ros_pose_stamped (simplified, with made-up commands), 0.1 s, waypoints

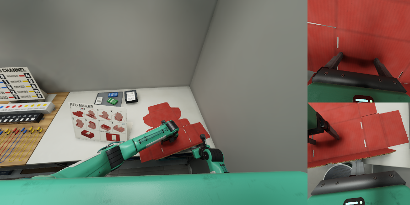R 382 -286 58, 47 14 -87, 28 -96 0, 0. L 456 -125 15, 0 0 -100, 29 -96 0, 100. Base. Head -2 49. Camera 127 -3 852, 65 -2 -76, -3 -100 0
right_pose: {position: {x: 0.3817, y: -0.2862, z: 0.0577}, orientation: {x: -0.957, y: -0.138, z: -0.253, w: 0.036}}
right_gripper: {position: 0.0000}
left_pose: {position: {x: 0.4559, y: -0.1247, z: 0.0148}, orientation: {x: 0.989, y: 0.145, z: -0.001, w: 0.000}}
left_gripper: {position: 0.0998}
base: {forward: 0.0000, left: 0.0000, turn_left: 0.000}
head: {pan: -0.027, tilt: 0.860}

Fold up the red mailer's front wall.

right_pose: {position: {x: 0.4177, y: -0.2749, z: 0.0552}, orientation: {x: -0.959, y: -0.139, z: -0.246, w: 0.034}}
left_pose: {position: {x: 0.4543, y: -0.1241, z: 0.0050}, orientation: {x: 0.990, y: 0.141, z: 0.004, w: 0.002}}
left_gripper: {position: 0.1001}
base: {forward: 0.0000, left: 0.0006, turn_left: 0.001}
head: {pan: -0.025, tilt: 0.860}
